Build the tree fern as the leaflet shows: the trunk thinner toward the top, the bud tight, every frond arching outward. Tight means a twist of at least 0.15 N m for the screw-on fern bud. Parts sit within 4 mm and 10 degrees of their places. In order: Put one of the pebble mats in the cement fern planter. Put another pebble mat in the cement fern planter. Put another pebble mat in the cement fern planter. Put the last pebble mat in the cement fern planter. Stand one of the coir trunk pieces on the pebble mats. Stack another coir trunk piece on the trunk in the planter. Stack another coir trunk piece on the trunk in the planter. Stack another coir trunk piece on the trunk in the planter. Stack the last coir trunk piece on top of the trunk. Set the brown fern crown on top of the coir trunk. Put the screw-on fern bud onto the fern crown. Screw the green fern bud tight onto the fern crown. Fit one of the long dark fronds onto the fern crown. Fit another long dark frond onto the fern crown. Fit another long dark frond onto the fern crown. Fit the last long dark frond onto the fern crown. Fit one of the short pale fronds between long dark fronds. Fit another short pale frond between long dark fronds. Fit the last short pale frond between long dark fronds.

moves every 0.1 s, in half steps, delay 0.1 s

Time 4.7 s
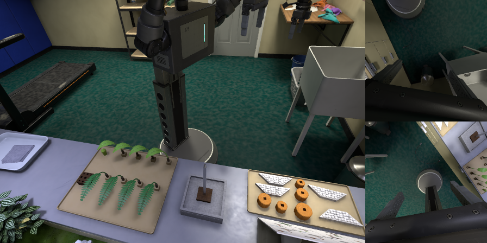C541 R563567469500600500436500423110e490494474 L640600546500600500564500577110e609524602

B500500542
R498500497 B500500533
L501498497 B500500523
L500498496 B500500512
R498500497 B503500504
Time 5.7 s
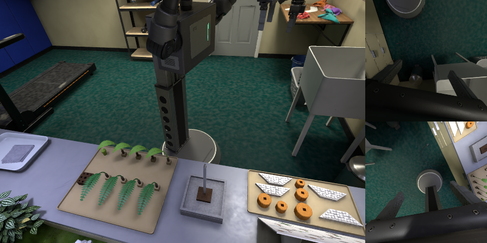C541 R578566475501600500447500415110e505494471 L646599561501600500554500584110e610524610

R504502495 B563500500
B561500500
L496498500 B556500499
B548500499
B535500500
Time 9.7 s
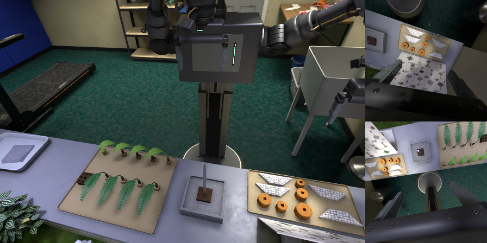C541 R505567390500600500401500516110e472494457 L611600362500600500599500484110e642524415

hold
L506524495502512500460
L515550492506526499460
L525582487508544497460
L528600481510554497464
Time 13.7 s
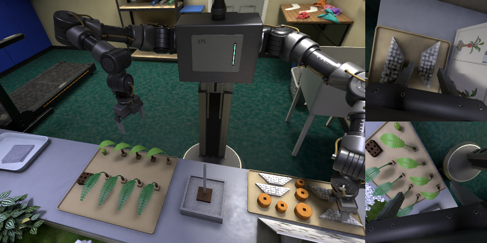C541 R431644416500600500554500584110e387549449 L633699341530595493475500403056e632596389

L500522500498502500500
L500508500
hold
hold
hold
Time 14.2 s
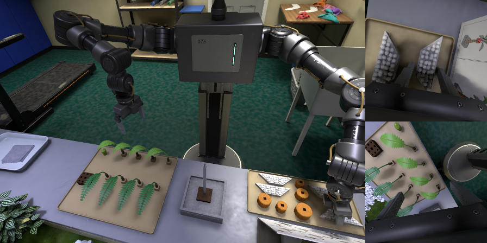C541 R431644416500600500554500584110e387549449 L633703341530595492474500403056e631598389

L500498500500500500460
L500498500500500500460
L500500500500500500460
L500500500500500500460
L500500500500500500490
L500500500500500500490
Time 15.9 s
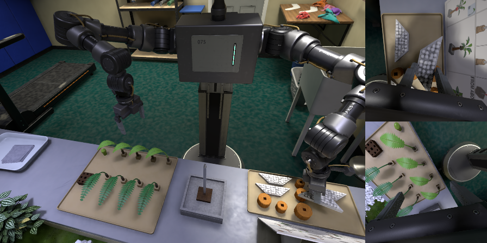C541 R431644416500600500554500584110e387549449 L609683351527595484449500414044e633583388

L383500553502538500500e431502473
L385500551502538500500e427502474
L385502553500538500500e421504475
L385502553500538500500e413508477
L387500553500538500500e397496481
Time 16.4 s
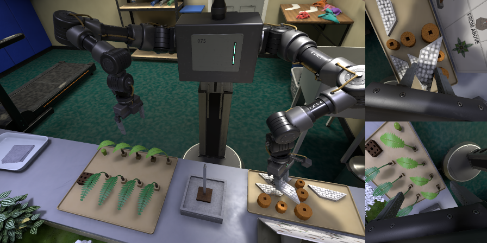C541 R431644416500600500554500584110e387549449 L578684365520595475422500437044e612584381

L385500553500538502500e390482484
L385500553500538500500
L385500553500538500500
L387500553502538500500
L385500555500538502500
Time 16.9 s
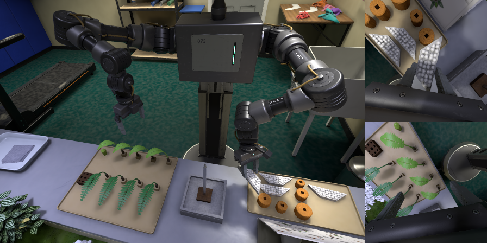C541 R431644416500600500554500584110e387549449 L550684378511595471406500465044e585584379

L385500555500538502500
L385500555500538500500
L385500553500538500500
L385500553500538500500
L383500551500538502500
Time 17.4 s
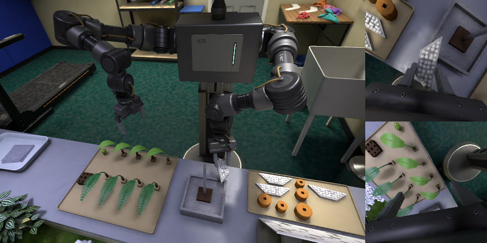C541 R431644416500600500554500584110e387549449 L522684391501595469400500497044e561587384

L386500529500536502500
L394500490500532502500
L417500443498522500500
L445498405498512502500
L473498396
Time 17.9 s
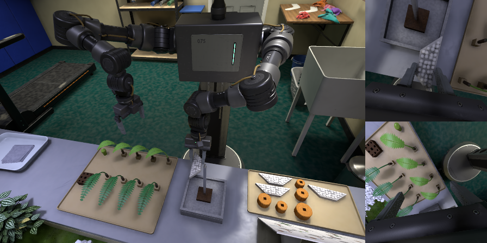C541 R431644416500600500554501584110e387549449 L497685390493595470403500523044e549588389

L488498411500500502500
L494498444
hold
hold
hold
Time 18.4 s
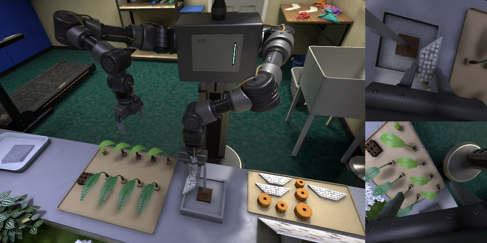C541 R431644416500600500554500584110e387549449 L494685375492595471403499524044e551588388

hold
hold
hold
L500506486500500502500
L501514470501500506500
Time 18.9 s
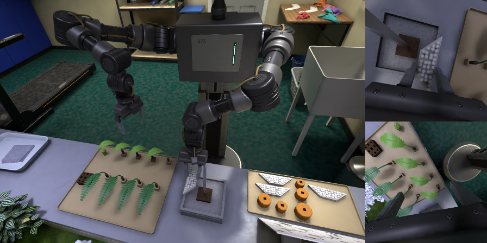C541 R431644416500600500554500584110e387549449 L494685375492595470403499523044e552588388

L503522457501500510500
L503526457501502510500
L502524468501502508500
L500520484
L502512498
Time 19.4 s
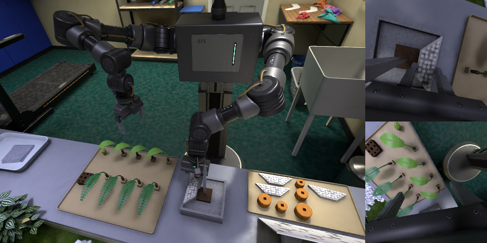C541 R431644416500600500554500584110e387549449 L494690366486595472403493524044e557593386

hold
L502500500
hold
L502504500497500494500
L502506500497500490500
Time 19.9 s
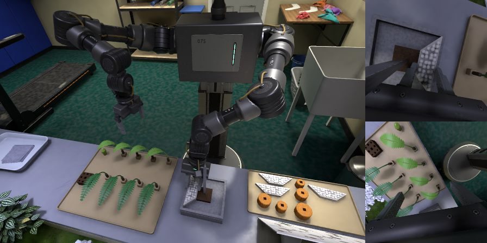C541 R431644416500600500554500584110e387549449 L494692366486595472403493524044e556594387

L500510500497500488500
L500510500497500492500
L500510500
L500508500
hold
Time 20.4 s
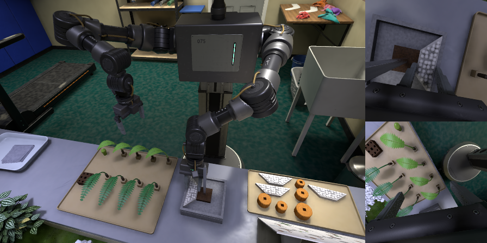C541 R431644416500600500554500584110e387549449 L494694366492595470403499524044e551595389

hold
hold
L502502500500500500512
hold
hold
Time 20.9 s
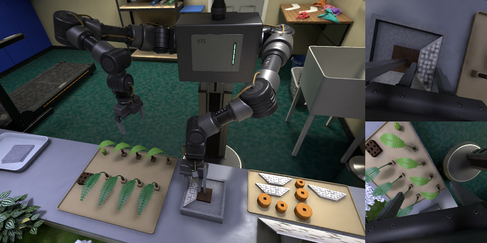C541 R431644416500600500554500584110e387549449 L494694366492595470403499524056e551595389

L500502500
L500488502e498486498
L501466508e501468494
L503446530500500500500
L511442567
L531444577500494500500
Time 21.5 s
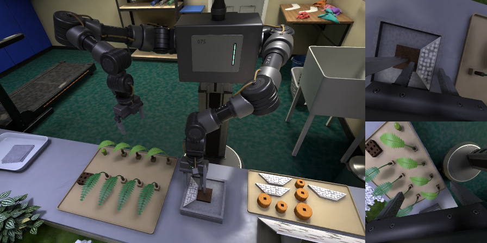C541 R431644416500600500554500584110e387549449 L495688370492595470403499524056e552588388

L558448552500486500500
L588462514502474498500
L612488492502466498500
L625508484502462500500e582496475
L629516482500462500500e588502476
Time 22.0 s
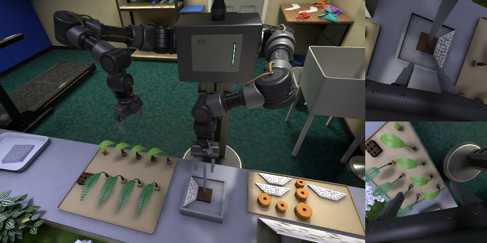C541 R431644416500600500554500584110e387549449 L513679378498595469400500506056e567583382

L629514484500460500500e590502480
L627516486502460498500e579490485
L627514484502460498500e577482489
L629514484500462498500e585488491
L627514486500462500500
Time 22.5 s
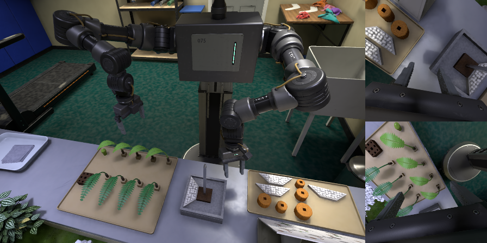C541 R431644416500600500554500584110e387549449 L544683374508595470404500473056e588581379

L627514484500462500500
L627516486500460500500
L627514486500460500500
L627514486500460500500
L625514484502462498500
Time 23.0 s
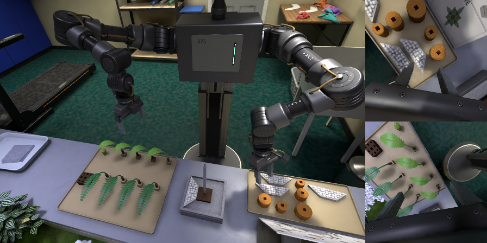C541 R431644416500600500554500584110e387549449 L572686370516595473416499446056e608583380

L625516486502462498500
L625514486500462500500
L627514486500462500500
L627514486500462500500
L625514486500462500500
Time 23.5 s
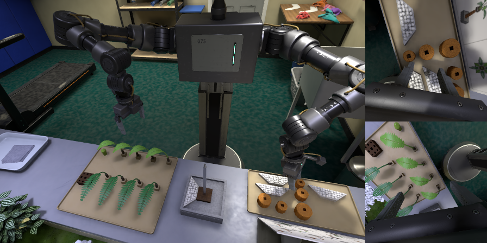C541 R431644416500600500554500584110e387549449 L603690367524595481438500422056e633585388

L621514487500462500500
L607512488500466498500
L582508491500474500500
L552504494498484500500e526510521
Le515508512
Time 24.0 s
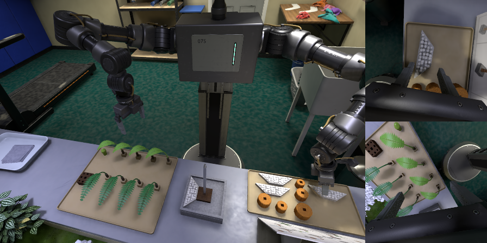C541 R432644416500600500554500584110e387549449 L632693364528595489465500407056e650587399

hold
L498500500
hold
L500504500
L502522500
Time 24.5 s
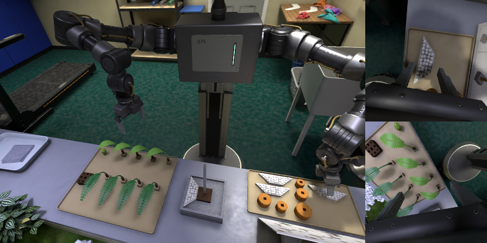C541 R431644416500600500554500584110e387549449 L634693364529595489466500406056e651588399

L504540500
L504550502
L500546500
L500528500
L500510500
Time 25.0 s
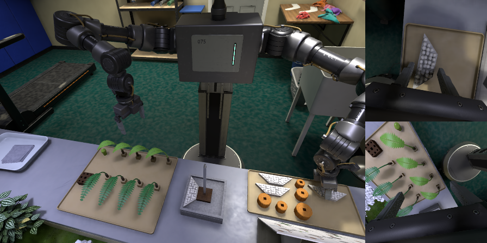C541 R431644416500600500554500584110e387549449 L634703364529595489466500406056e648594398

hold
hold
L500500500500500500460
L500500500500500500460
L500500500500500500460
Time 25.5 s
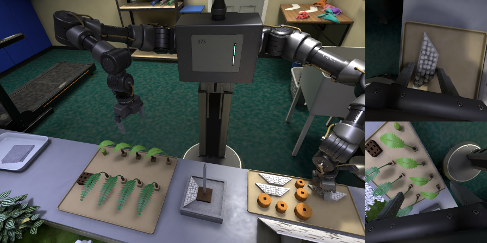C541 R431644416500600500554500584110e387549449 L634703364529595489466500406054e648594398

L500500500500500500460
L500500500500500500490
L500500500500500500490
L500486500500500500490
L500464500
L496434500
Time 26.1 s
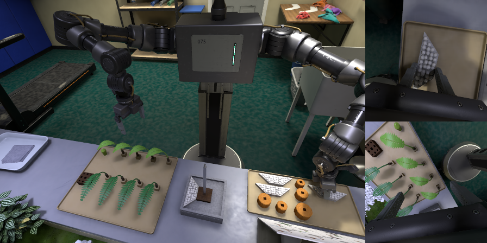C541 R431644416500600500554500584110e387549449 L634703364529595489466500406044e649594398

L488408501500504500500
L462410498500514498500e495446492
L425436496502528498500e469458473
L393470494502538498500
L379492493502544500500
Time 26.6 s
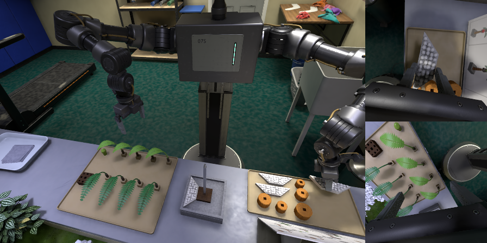C541 R432643416500600500554501584110e387548448 L624684363528595485454500411044e646583395

L379502493500544500500
L377504495500546502500
L379504497500544502500e419502461
L377504497500546502500
L375504496500546500500
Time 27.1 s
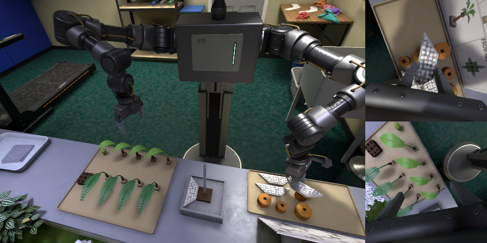C541 R432644416500600500554501584110e387549449 L594685362520595477425500434044e627584385

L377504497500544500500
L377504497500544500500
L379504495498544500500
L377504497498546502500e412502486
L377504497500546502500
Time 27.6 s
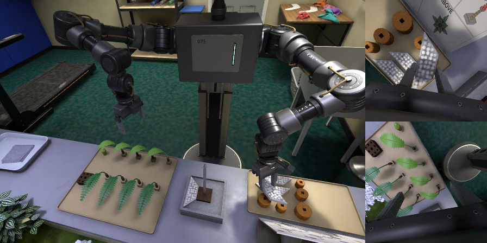C541 R431644416500600500554501584110e387549449 L564686361510595471405500467044e605586380

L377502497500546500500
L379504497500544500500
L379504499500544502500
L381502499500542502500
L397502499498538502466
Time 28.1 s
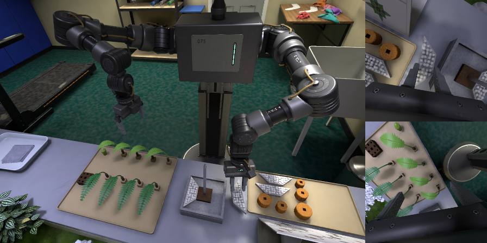C541 R431644416500600500554500584110e387549449 L534687360498595470400500505034e585588379

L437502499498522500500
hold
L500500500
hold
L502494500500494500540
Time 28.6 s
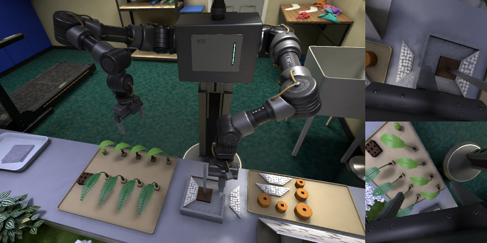C541 R431644416500600500554500584110e387549449 L523687360494595470402500519000e579589380

L508474495500476500540
L515450488500454500540
L526424483500430500535e486456500
Re500500500 L534406482502412500500e468420503
L538398482502404500500e459392511
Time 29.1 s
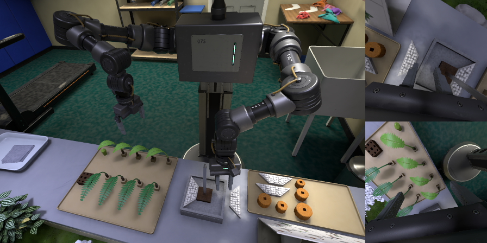C541 R431644416500600500554500584110e387549449 L527677358504595470401499484051e576580380

L536396482502400498500e452378521
L536396482502400498500e455386527
L534400484502400500500e463404528
L533416486500398500500e469430526
L529446491500400500500e472468517
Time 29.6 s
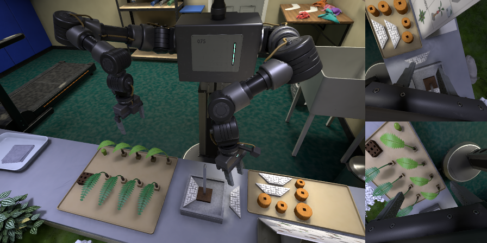C541 R431644416500600500554500584110e387549449 L535652353525596484446500416051e567555386

L521486494502402500500e471502509
L514522496502402500500e474538499
L506562501500404500500e477570490
L500586504500408500500e481582490
L501600506500410500500e487592489
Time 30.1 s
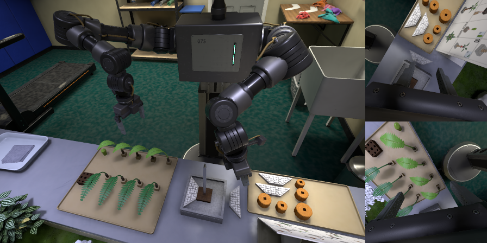C541 R431644416500600500554500584110e387549449 L539655353528596508526500403051e561565385

L498602504498414502500
L497604506498416500500
L496602504498416500500
L494602505498416500500
L496596500498420502500e503590508
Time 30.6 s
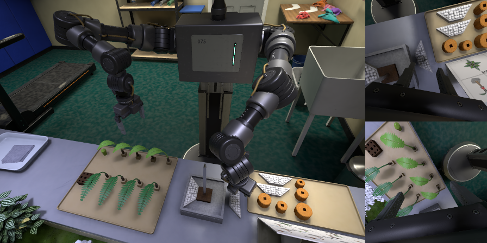C541 R431644416500600500554501584110e387549449 L538680354516596524584500446051e559590385

L496578500498436502500e503568508
L498552500498456500500e505544508
L498526500500476500500e502520504
Le500506502
hold
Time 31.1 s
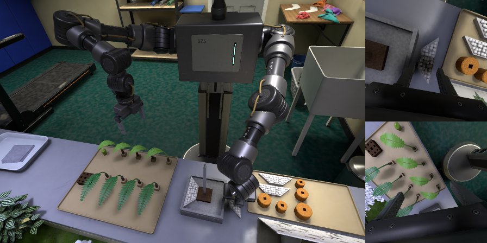C541 R431644416500600500554500584110e387549449 L538695354504596528599500485051e559601387

hold
L500522500498502500500
L502542500
L500554500
L500546498
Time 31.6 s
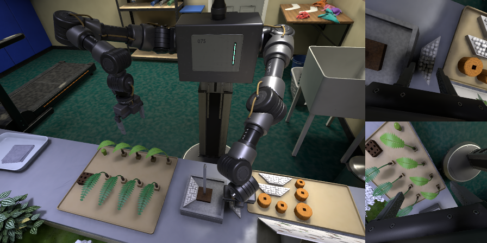C541 R431644416500600500554500584110e387549449 L538700354504596527599500485051e556606390

L500530500500502500500
L500512500
hold
hold
hold
